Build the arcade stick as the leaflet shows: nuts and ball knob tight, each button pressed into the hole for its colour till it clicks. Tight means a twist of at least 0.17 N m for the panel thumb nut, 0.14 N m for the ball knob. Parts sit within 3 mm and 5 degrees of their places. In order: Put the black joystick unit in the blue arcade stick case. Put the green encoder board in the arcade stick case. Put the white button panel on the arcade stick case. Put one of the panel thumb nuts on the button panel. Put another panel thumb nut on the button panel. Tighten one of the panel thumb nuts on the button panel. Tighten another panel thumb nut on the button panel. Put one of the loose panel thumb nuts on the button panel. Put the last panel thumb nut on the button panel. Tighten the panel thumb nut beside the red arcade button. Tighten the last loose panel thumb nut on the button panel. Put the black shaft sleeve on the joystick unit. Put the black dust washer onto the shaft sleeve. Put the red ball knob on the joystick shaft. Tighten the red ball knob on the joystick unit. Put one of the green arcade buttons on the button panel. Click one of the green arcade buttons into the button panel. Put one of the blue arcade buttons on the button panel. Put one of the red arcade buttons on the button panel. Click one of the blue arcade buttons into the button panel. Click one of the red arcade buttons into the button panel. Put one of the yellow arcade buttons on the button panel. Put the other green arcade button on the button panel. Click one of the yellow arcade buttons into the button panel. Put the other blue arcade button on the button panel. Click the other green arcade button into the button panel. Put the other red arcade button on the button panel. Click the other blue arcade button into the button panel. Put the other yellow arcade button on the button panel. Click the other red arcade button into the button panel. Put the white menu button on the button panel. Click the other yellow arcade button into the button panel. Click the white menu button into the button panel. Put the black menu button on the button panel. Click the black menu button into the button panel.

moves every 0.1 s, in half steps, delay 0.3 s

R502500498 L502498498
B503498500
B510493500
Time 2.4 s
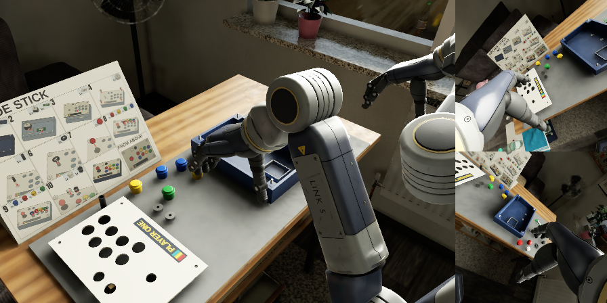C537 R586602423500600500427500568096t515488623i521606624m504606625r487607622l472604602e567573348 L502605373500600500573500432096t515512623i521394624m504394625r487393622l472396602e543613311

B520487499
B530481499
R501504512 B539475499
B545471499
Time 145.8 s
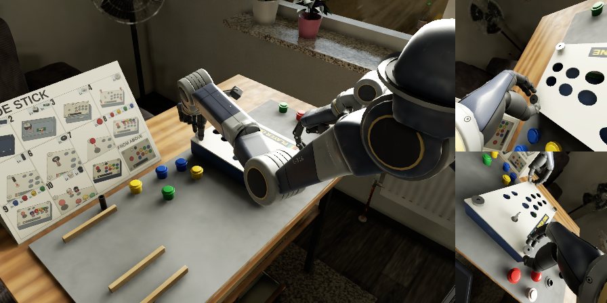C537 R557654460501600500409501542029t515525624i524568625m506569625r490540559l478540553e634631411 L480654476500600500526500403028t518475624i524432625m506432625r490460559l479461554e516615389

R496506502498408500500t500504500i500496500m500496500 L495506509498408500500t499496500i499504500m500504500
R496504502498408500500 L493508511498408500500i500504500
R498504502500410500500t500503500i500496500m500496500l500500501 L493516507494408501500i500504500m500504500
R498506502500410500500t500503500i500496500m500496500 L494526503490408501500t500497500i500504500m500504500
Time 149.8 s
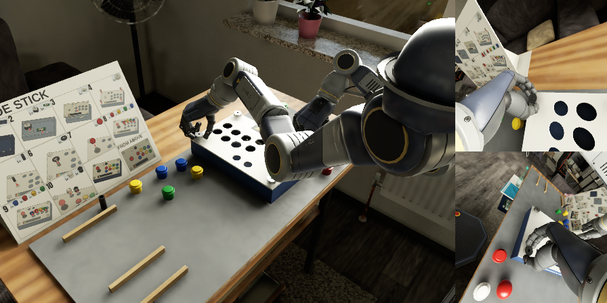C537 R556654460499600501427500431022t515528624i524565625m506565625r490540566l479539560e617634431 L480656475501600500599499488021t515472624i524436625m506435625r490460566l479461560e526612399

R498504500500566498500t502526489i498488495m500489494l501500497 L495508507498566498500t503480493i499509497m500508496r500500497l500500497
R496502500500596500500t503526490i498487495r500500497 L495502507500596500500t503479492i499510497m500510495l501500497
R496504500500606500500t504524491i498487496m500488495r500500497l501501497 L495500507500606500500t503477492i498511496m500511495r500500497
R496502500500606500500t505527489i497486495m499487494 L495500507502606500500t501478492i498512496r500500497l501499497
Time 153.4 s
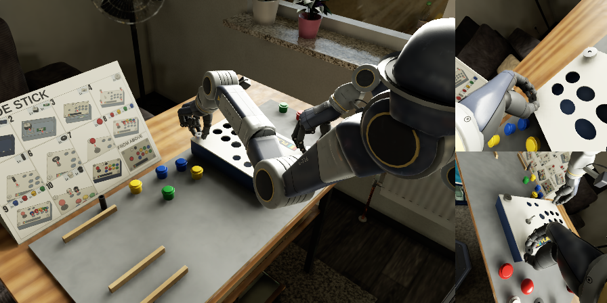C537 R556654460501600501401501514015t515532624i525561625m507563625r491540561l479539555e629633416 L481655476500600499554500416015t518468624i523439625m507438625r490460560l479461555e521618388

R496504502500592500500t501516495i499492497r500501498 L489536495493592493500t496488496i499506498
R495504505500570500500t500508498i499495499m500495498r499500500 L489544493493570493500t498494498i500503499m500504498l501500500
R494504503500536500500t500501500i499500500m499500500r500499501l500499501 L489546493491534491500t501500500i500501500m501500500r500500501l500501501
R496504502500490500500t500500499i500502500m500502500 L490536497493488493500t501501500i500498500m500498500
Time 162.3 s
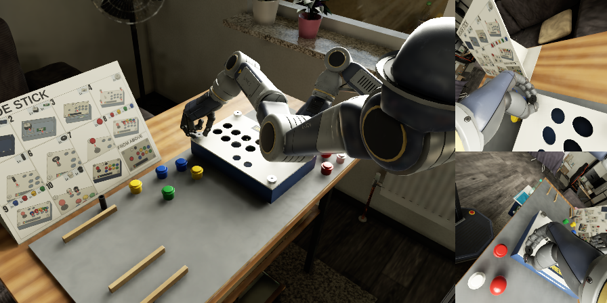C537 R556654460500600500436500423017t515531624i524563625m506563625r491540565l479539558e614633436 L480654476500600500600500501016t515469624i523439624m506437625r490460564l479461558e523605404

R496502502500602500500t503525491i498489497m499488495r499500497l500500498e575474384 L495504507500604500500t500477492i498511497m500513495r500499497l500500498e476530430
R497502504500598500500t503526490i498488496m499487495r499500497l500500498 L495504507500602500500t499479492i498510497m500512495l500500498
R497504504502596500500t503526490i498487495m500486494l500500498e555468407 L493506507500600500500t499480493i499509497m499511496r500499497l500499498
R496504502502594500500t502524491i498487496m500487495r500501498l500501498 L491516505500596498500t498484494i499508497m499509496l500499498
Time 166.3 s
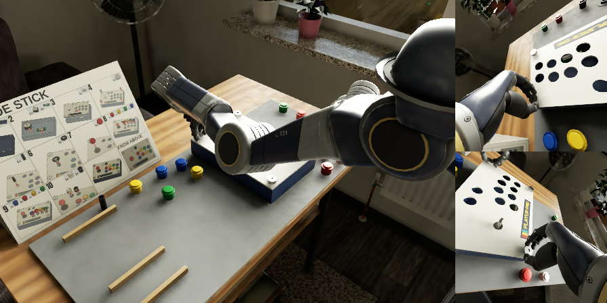C537 R556655460500600500454500589016t515531624i524561625m506562625r490542556l478542551e632631411 L480655476500600500463500407016t515469624i523438625m506438625r490458556l478458551e503602393

R496504500498462500500t500497500i500502500m500502500 L490528499494462497500t500501500i500498500m500497500
R496506500498426498500t500496500i500503500m500503500 L492522501496428498500t500502499i500496500m500496500
R496506500500412500500t500496500i500504500m500504500 L496518502498412498500t500503499i500495500m500495500
R496504500500410500500t500496500i500506500m500506500r500500502l500498504 L497512504500408498500t500505499i500495500m500495500r500501502l500501504
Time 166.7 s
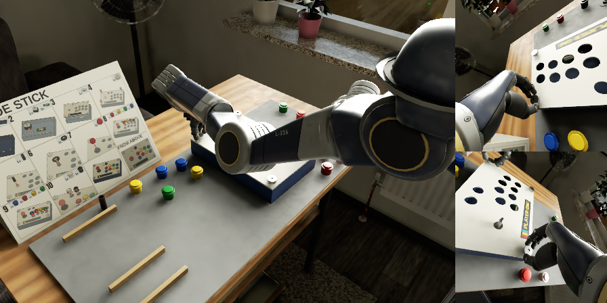C537 R556655460501600500449500586019t515529624i524563625m506563625r490541556l478542551e632631411 L480654476499600500467500406019t516472625i523437625m506438625r490459556l478458551e503602393

R494502503500408502500i499505500r500499506l500499503 L497512504500408498500t500504500r500501506l500501503
R494504503500408502500r500499504l501498505 L495512505498406500500i500498500r500501505l501502506
R496506502500408500500l500500503 L495508507498406500500t500500501l501501504
R496506500500408500500t500503501i500495500m500496501r500500505l501499505 L495508507498408500500t500496500i500502500m500504500r500500505l501501505
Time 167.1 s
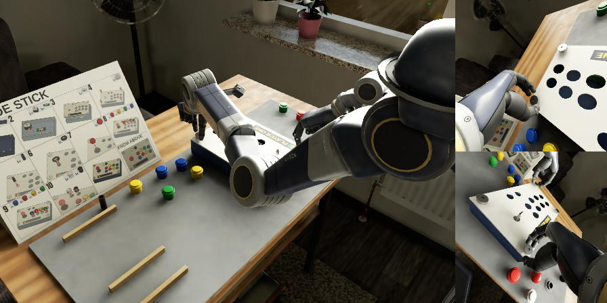C537 R557655460501600500407501537029t515525624i524569625m506569625r490541558l478540553e633631410 L481654476500600500531500405030t515476624i523432625m506431625r490460558l478459553e510614384

R496504500498408500500t500504501m500496500 L493510507498408502500t500495500i500508500
R498504502498408500500i500495500m500495500 L491512507498406502500t500495500i500503500m500504500
R498506502500408498500t500505500i500494500m500494500 L490520503494406501500t500496500i500503500m500504500
R496506502500416498500t500503500i500498500m500498500 L490528497492412501500t500497500i500503500m500504500
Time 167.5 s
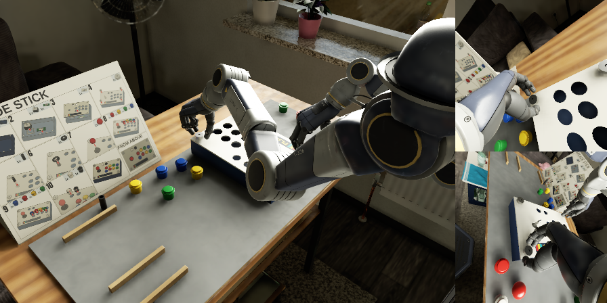C537 R556654460500600501403500477030t515524624i524570626m506570625r490540562l478540557e624634421 L481654476501600500580499440030t515476624i523431625m506431625r490460563l479461558e517615389

R497504504498448500500t500508498i499496499m500497499r500500499l500500499 L490524497492446503500t500496500
R496504502500490500500t500518494i499493497m500494496r500500497l500500497 L492522499492490501500t501495499i500501500m500502499l500500499
R496506500500544498500t501520493i499491497m499492496 L494514503496542498500t502484495i499505498m500508496r500499498l500500498
R496504500500584498500t500514496i499493498m500495498r500500497l501501497 L495506507498584500500t503475490i498510496m500513494r500500497l500500497
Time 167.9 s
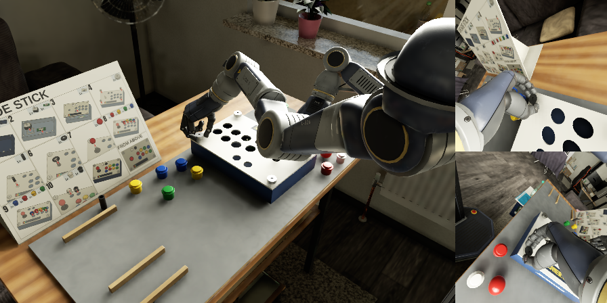C537 R556654460499600501442500418020t516528625i524563626m506564625r490540566l479539560e614633437 L480655476500600501600499509020t515471624i524437625m506436626r490460566l479461560e522604404

R496502500502602500500t501518494i498492497m499493497r500500497l501501497 L496506502498602500500m500513494r500500497l501500497e482588387
R494504503502608500500t503522492i498490497m500490496 L496506502500608500500t500475490i499511496m499515493r500500497
R494504503500606500500t504523491i498489496m499489495r500500497l500500498 L495510505500606500500t500479492i499507498m499513495r500500497l501499498
R495504505500600500500r500501497l500500498e573474386 L495512505498602500500t500481492r500500497l500500498e476528432
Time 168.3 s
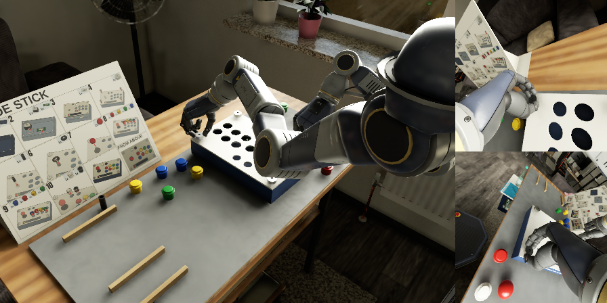C537 R557655460500600500415500447017t515531624i524562625m506564625r490540562l479540556e617634431 L481654477500600500595500469013t518466623i523439624m506437625r490460564l479461558e520610398

R497504504500596500500t503522492l500500498 L493512507498600500500t499483493i499505498m500511495r500500497l500500498
R497504504500596500500r500501498l500501498e553468409 L491518507498596498500t499486495i499503499m501509496r500499497l500500498
R497504504500596500500 L488526503498594496500t498491497i500501500m501506497l500499498
R495504505500594500500 L486536498495594495500t497494498i500499500m501505498r500499498l500499498
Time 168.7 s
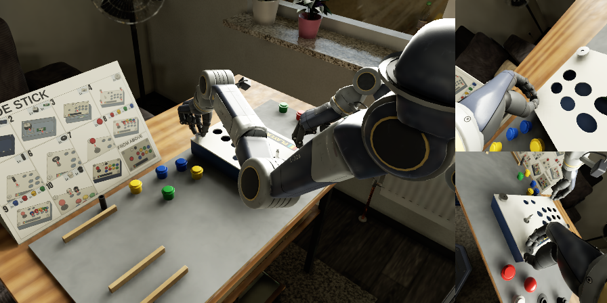C537 R556655459501600500403501523015t516532624i523562625m505563624r490541558l479540553e629632414 L481653476499600500545500411008t519463623i523442623m505438625r490460560l479461555e513616385

R495504505500584500500t501514495i499492497m500492497r500501499 L483548492491582493500t497495498m500504498
R495504505502552500500t500504499i500498499m500498499r500501500 L483552492489548493500t497500500i500496501m500501499r500500501l501500501
R497504504500512500500t500499500i500501500m500501500r500500501 L483548494491508493500t496508501i501491502m500495500r500501506l500501502
R496504502498462500500t500499500i500503500m500503500r500499501 L486538500494460497500t495512502i501488503m500491501l500500505
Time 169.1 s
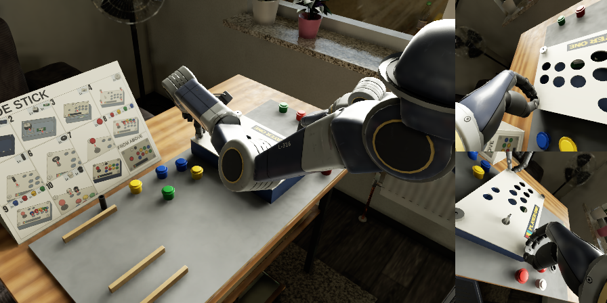C537 R556655459501600500435501576015t516533624i523562625m505563624r490541557l478541552e633631408 L481653476500600500484500401008t519464623i523442623m506438625r490459558l479460552e505608388

R496506500500424498500t500498499i500504500m500504500 L488528501494424499500t495512501i501491501l500501504
R498506500500410498500t499497499i500505500m500505500l500499501 L494522501496410497500t497511501r500500502
R498504502500406500500t498495500i500504501m500504501r500499503l500500503 L497514504500406498500t499506500r500500502l500500502
R496504502500406502500i500503501r500499506l500499503 L497510504500406498500t500501500r500500502l500500502
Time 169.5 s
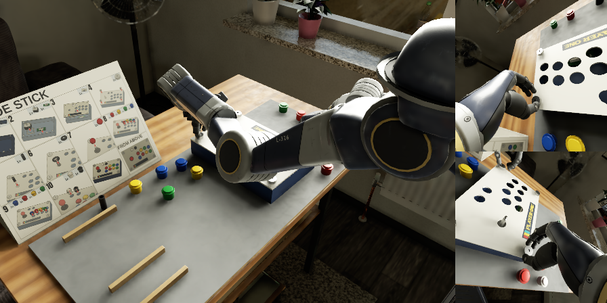C537 R556655460500600499437501578021t518529624i523564625m505565624r490541558l478541552e632631409 L480653477499600500481500402024t516471624i524432625m506432625r490460563l479460556e503605390

R496506500498408502500m501501501 L495508507500408500500t501498500
R496506500498408500500i500501500m501501500r500500504l501498503 L493506509500408500500r500500501
R496506500498408500500t499505500i500494500m501495500r500500503l501499505 L493506509500406500500t500495500i500504500m500505500l500500501
R496506500498408500500m500495500 L493508509498406502500t500495500
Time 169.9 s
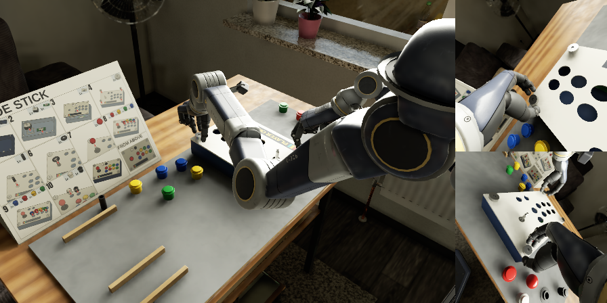C537 R557654460501600501404501527030t516524624i524569626m505569625r491540561l478540554e631632412 L481654476500600500541500409034t514479624i524430625m506430625r490460565l478461558e511615384

R496506500498408500500i500494500m500495500 L493510509496406502500t500495500i500504500m500506500
R496506500498408498500t500503500i500496500m500495500 L490518503494406501500t500496500i500504500m500505500
R496504502500418498500t500499500i500498500m500499500 L488526497492414501500t500496500i500504500
R496504502500452500500t501511497i499493498m500495498r500501499l500500499 L490524499492450503500t500500499i499500500m500501499
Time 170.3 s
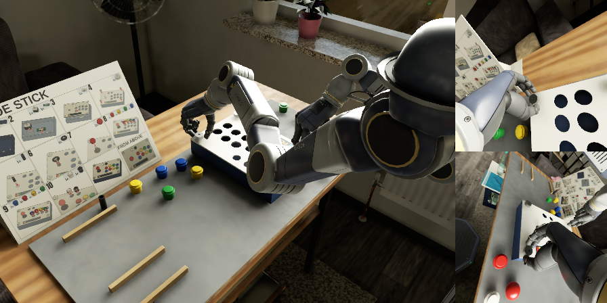C537 R556654460500600501409500459024t515527624i524565626m507566625r491540565l479539559e621634426 L481654476501600500590500456026t515474624i524433625m506434626r490460566l478461560e517614392

R498504502498496500500t502522492i498488495m499491495r500500497l500500497 L492518503494494501500t501488496i499504498m500506497r500499499l501500499
R498504500498548500500t503527490i498485494m499488494l501500497 L495510507498546498500t503478493i498509497m500510495r500500497l501500497
R498504500500586500500t503520493i498488496m499491496r500500497 L495502509500586500500t502485496i499506498m500508496e479594394
R496504500500602498500t504524492i497486496m500489496r500500497l501501497 L497500506500604500500m500509496r500500497l501500497
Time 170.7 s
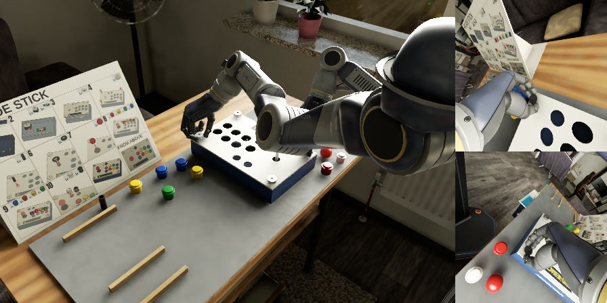C537 R556655460499600501444500417019t515529624i524563626m506563625r491540565l479539559e613633438 L480655476500600500599500510020t515471624i524436625m506437626r490460566l478461560e522602406

R496504500500608498500t505526490i497486495m500488495 L497502508500610500500t501483494i499506498m499510496r500500497l501500498
R496504502500606500500t505524491r499500497l500500498e576480376 L497502508502606500500t500480493i499508498m499511495l500500498
R496504502500602500500t505520493i498489496m500491496r499500497l500500498 L497502508502602500500t500476491i499510497m499513494r499500497l500500498e472524433
R496504502500598500500t505517495i498490497m500492497l500500498 L497502510500600500500t500474489i498512496m500514493l500500498
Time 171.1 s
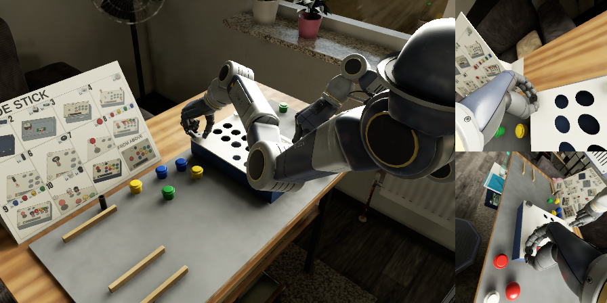C537 R556655460501600500406501467015t513531623i524561625m506562624r491540561l479540555e621634426 L480655476501600499586499449017t517469624i523437624m506437625r491460562l479461556e517613392

R496506502502596500500t504516495r500501498l500501498 L495508509500598500500t500475490m500514494r500499497l500499498
R496506502502594500500t504515495m500493497 L491516505500594496500t500477491i498511496l500499498
R496504500500594502500t503514496i498491497l500501499 L488528499495592495500t500478491i499510496m500512494r500499498
R496504502500584502500t502509498i499494498m500496499 L483538494491580493500t500486495i499506498m501508497
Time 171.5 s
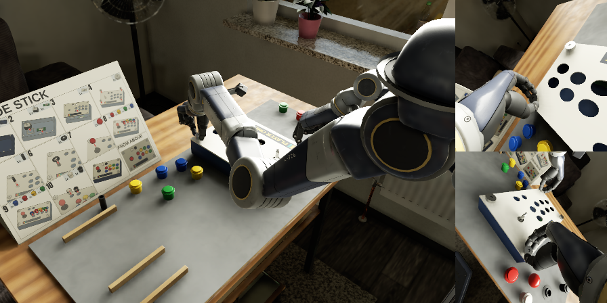C537 R556655460501600500406501533015t514532623i524562625m506562625r490540558l479540553e631632411 L480655476500600499536499407015t517468624i524438625m505438625r490460559l479461554e510614383

R494504503502548502500t500502500i500498500m500499500 L483540492491544493500t500496499i499501500m500502499r500500501l500500501
R494504503500516500500t500499500i500501500m500501500l500499501 L485540492491512493500t500501500i499499500m500499500
R496504500500504500500t501499500i500503500m500503500r500499500 L485542490491500493500t499501500i500497500m499497500
R496504500500490500500t501497500i499504500m500504500 L485540492491488495500t500502500i500496500m500496500
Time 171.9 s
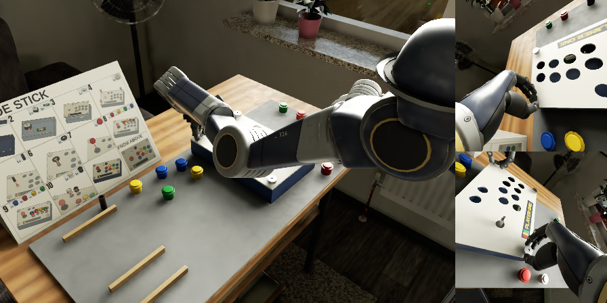C537 R556655460501600500448501585016t514531624i524562626m506562625r490541557l478541552e632631410 L480655476500600499469499405015t516469624i524438624m505438625r490459557l479460552e502603391

R494506501498454498500t500495500i499506500m500506500r500500501 L490532499492454497500t500504499i500494500m500493500r500501501l500501501e533582436
R494506501498420498500t500495500i499506499m500505500r500500503l501499502 L494524503496420497500t499505500i500496501m501494500r500500502l501502503e567606434
R496504500500408500500r500499504l501499505 L492516503498406498500t499504500i500497501r500500502l500501504e591602449
R496502500500406502500t501501501i500499500m501500501r500500506 L490508501498404500500t499501501m501500501r500500505e601580472
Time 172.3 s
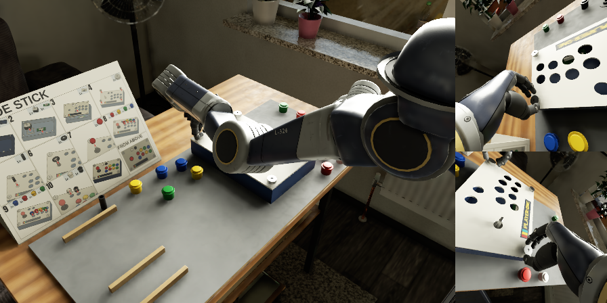C537 R556655460501600500448500585023t514528624i524566626m506565625r490540557l478540552e632631411 L481654477499600500468500405023t516473624i523434624m505435625r490459558l478460553e502601392

R496504502500404502500t501505500i500490500m501496500r500501506l500500505 L488508501498402500500t499495500i500504500m501507500r500500506l500500504e605560489
R494504503500400502500 L486510504498398502500t500489500m501505500e605540505
R494504503500422502500t500506500i500494500m500495500 L488510503498418502500t500494500i500505500m500506500e579526503
R496506502498462500500i500501500m500495500 L490508501498460502500t500496500i500505500m500501500e545520487
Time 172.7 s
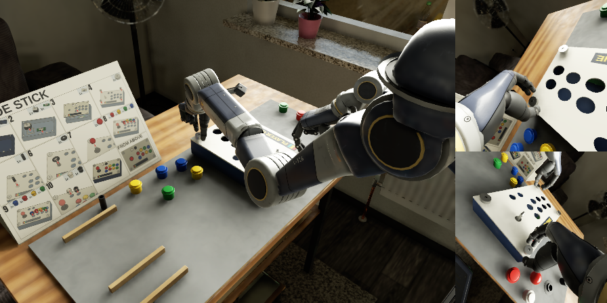C537 R557655460501600500406501533030t515525625i524569625m506569625r490539563l479539557e632631410 L481654477501600500535500406032t515477624i523431625m506431626r491460563l478461557e517616388

R498508500498492498500t500499500m500495500 Lt500501500i500505500
R498506498500502500500t501510497i499492498m499497498r500500499l500500499 L494510503498502502500t500489497i500504499m500505498r499500499l500500499
R496506500500504500500t502519493i498487496m499493496r500500497l501500497 Lt501478492i499508496m499511495r500500497l501500497
Rt502524491i498486496m499490495 L495508507500504500500t502470488i498512495m499515494r500500497
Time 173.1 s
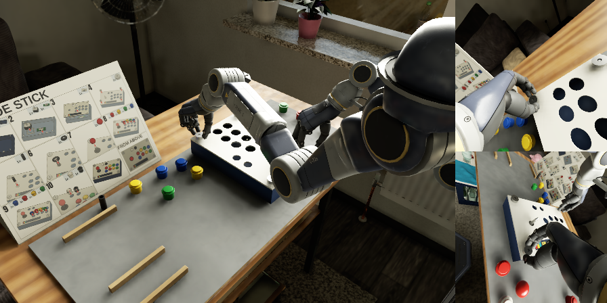C537 R556655460500600501401500488020t515529625i524564626m507563625r490540566l479539560e626633419 L481654476500600501573500431019t516471625i523437625m506435626r491460566l479461560e529618393

R496504502500524500500t502521492i498489496m500491496r500500497l501501497 L493508507500526500500m499514494r500500497l501499497
R496504502500564500500t501519494r500500497l501500497 L493512505498564498500t501479492i499507498r500500497l501499497
R496504502500590498500l500500498 L493514505498590500500t502478490r500500497
R496504502500594500500t504520493i498489496m499489496r500500497l500500498e556470413 L493520507498596500500t501480492i499506498m500512495r500500497l500500498
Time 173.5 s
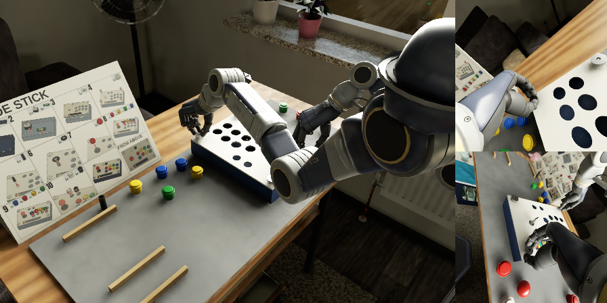C537 R556655460500600501400500493016t516531624i524562625m506563624r490540563l479539557e626633418 L481654476500600501570501428008t517463622i523443623m506438625r490460563l479461557e529618393

R496506502500592500500t506522492i498488496m499487495l500500498 L495528505498594496500t500484493i499504498m500510495r500500497l500500498
R495504505500592500500t508524491i497487496m499485494r500501497l500501498 L496538502495594495500t499487495i499503499m500508497l500500498
R495504507500590500500t509523491i497486495m500485493l500501498 L502554498493590491500t498491496i500501499m500506497r500499498l500499498
R495504507500562500500t511522491i496487495r499501498 L505558495491562491500t497492497i500501500
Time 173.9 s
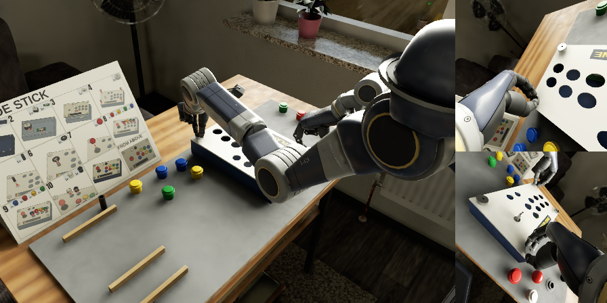C537 R556655459501600500416500554015t511533623i525561625m506564625r491540560l479539554e633631409 L481653476500600500513500401007t518463623i523442624m506439625r491460560l479460554e521616392

R497504506502526500500t512521492i496489496m500486494l500501499 L505558495491526491500r499499499
Rt514520493i497491497m499487495r499501499l500501499 Lt495490496i499504499m500506497r499499499l500499499
Rt514520493m499488495 Lt495487495i499505498m500508496
Rt512516495i497492497m500489496 Lt495486495r500499499
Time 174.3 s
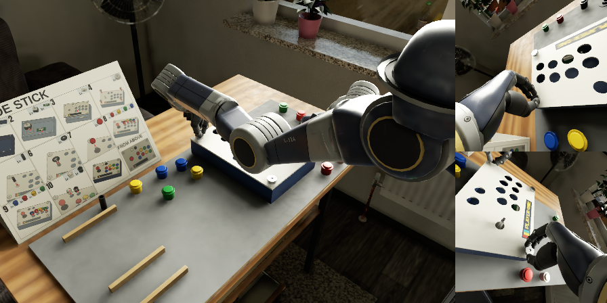C537 R556655459500600500454500589013t508533623i525558625m506564625r490541557l479541552e632632411 L480653476499600500462500408007t522462622i523441624m505439625r491459557l479459552e510603398

Rt504507498i498497498m500495498 L507558495489504491500t495491496i500503499m501505497r500500501l500500501
R497504506500504498500t499500500i499500500m501500500r500499500 L508560497t494503500i500496501m501498499r500501504l501501503
Rt499498500i500502500m500502500 L508560497487504490500t493512502i500490502m501492501r500502508l501502507
Rt500498500i500503500m500503500 Lt493515502i501489502m501491501r500501507l500501504
R496504502498472500500t500497500i500502500m500505500 L500546502491474495500t493516503i501492501m500493501
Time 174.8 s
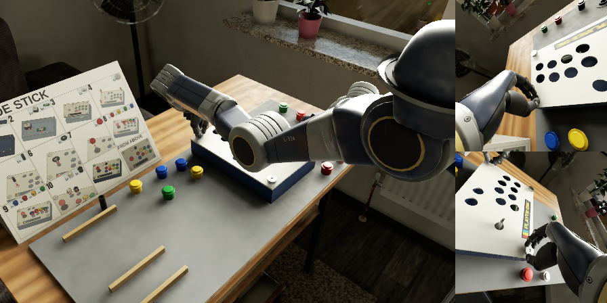C537 R556655459500600500455500589014t510533623i525559625m506564625r490542557l478541551e632632411 L480653476500600501461500408008t522462622i523441624m505439625r490458556l478458551e509602398

R494504501498432500500t502494501i500508500m500505500r500500502l500500502 L496536502494434497500t493515502i500497500r500500502l500500502
R496504498500414500500t504494501i499507500m500502500r500499506l500499503 L500526500498414496500t498504501r500500502l500500502
R496504498500410500500t505499501i499502500m500499500l500498506 L500514502500410498500t500496500i500501500m500501500l501501503
R496504500500408500500t504506500i499495500m500495500r500500507l501498507 L499504506500408500500t501491500i500510500m500509500
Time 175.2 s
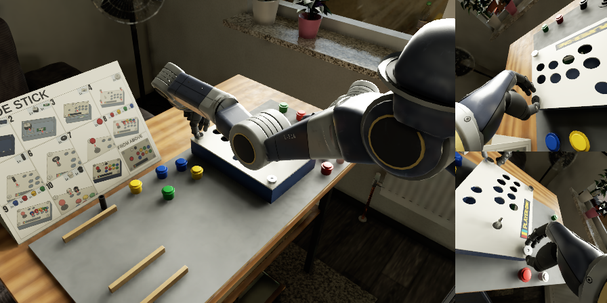C537 R557655460501600500454500589020t509530623i525563625m506567625r490541557l478541551e632632411 L480653477499600500462500407025t518471623i524431625m506431625r490460564l478460557e510604398

R494504503500406500500t503506500i499495500m500495500l501499505 L495502511500408500500t501492499i500510500m500510500
R494506503500430502500t501505500i500495500m500495500 L491502511500432500500t501493500i500506500m500505500
R496506500498470502500t501501500i500495500m500495500 L491506509500470502500t500495500i500503500m500500499
R496506498i500499500m500499500 Lt500499500m500502499
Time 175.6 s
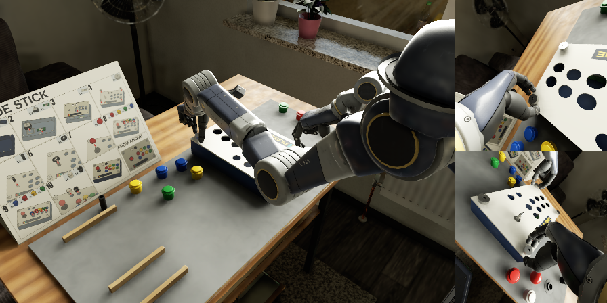C537 R557655460501600500407501535026t514527624i524567625m506568625r490540563l478539557e632632411 L481655476500600500534499406029t514476625i524432626m506432625r490460566l479461559e523617390

R496506498t501513496i499494498m500496498r500500498l500500499 L495506507500502500500t501487496i499507498m500508498r500500498l500500498
R496506500500502500500t503524491i498489495m499491495r500500497l500500497 Lt503477491i498512495m500513495r500500497l500500497
R496506502500504500500t504529488i498486495m499487494l501500497 L495506507498504500500t502478492r500500497l501500497
R496504500500526500500r500500497 L495506507500526500500i498511497m499511496r500500497l501499497
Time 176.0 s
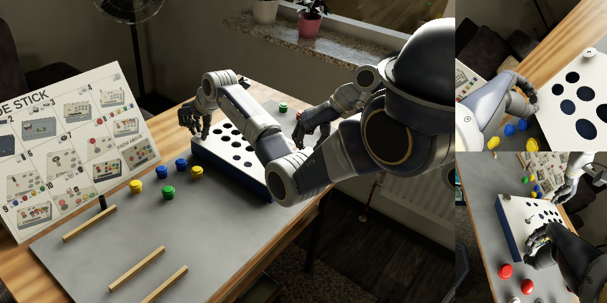C537 R556655460500600501400500505019t515529624i524564626m506563625r490540566l479539560e628633415 L480654476500600500561500421020t515472625i524438626m506436625r490460566l479461560e526619391

R494504501500560500500t504528489i497486495r500500497l501501498 L495506509500560500500i498511497r500500497
R494504501500580500500t506528489l501500498e551470419 L495512509498582498500t502479493r500500497l500500498
R494504503500586500500r500500497l500500498 L495520507498588496500r500500497l500500498
R494504503500588500500t511526490i498488496m500486494l500500498 L498530504497588494500t497481494l500500498
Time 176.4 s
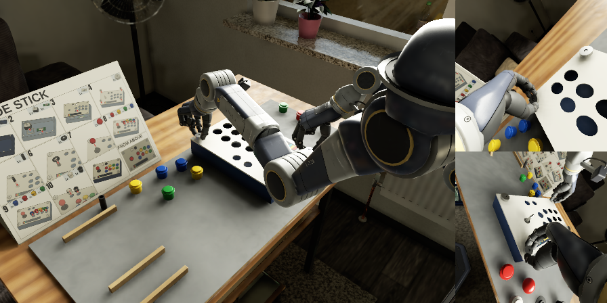C537 R556655460500600501401500514015t513532623i525562625m506562624r490540563l479539557e630632414 L480654476500600500553500415016t515470624i524440625m506438625r490460563l479461556e525618391

R494506503500588500500t514524491m500487494r500501497l500500498 L504548498493588493500t498487496i498508497r500499497l500499498
R492506503500566500500t516521492i497488496m500489495l500501498 L503554494491566491500t497488496m501506497l500499498
R492508501498530500500t511515495i497490497m499492497r500501498 L503556494491530491500t496491497i499503499m501504498
R491510495498506500500t509511497i498491498m499495499r500501498l500501499 Lt495494498i500502499m501503498r500499499l500499499
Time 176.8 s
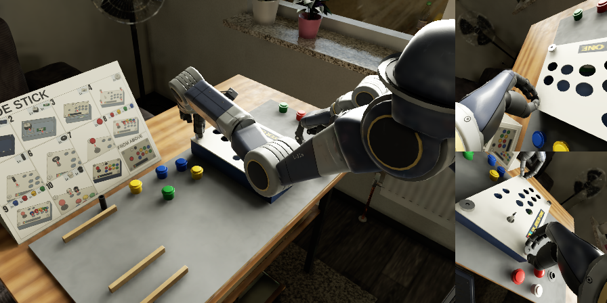C537 R556655460501600500428500570012t506535622i524562625m506562625r490540559l479540554e633631408 L480653476500600500493500400007t520465623i523445624m505442625r490460560l479460553e515611393

Rt508506499i499494499m500498500r500501499l500501499 L505558493489502491500t494496499i500501500m500502499
Rt508500501i499497499m500501501l500501500 Lt494497499m500501499r499499499
Rt508498502i499498500m500502501r500500501l500500501 Li500501500
R492510497t508496502i500499500m500503501r500500502 Lt494499500i500498500m500499500r500499501l500500501
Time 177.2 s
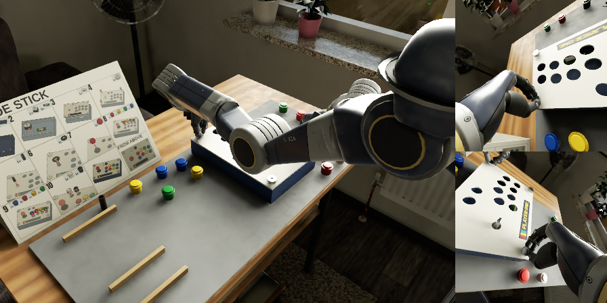C537 R557654461500600501452500588003t507541621i524560624m506557623r490541557l479540552e632632411 L480653477499600501465500406007t522465623i523445624m506443624r490459557l479459552e509603397

R492510499498500500500t508491502i500504500m500507501r500500503l501499504 L503558492489502491500t494504501i501492501m500494501r500501502l501502503
R492510501498502500500t507485503i500508500m500510501r500499507l500499503 Lt494509501i501487501m500489501r500501506l501502504
Rt507484503i500509500m500510501l501498506 L499560494489502491500t495511501i501487501m500489501l501502507
R489512495496476498500t507484503r500499505 L496550497489478493500t495512501
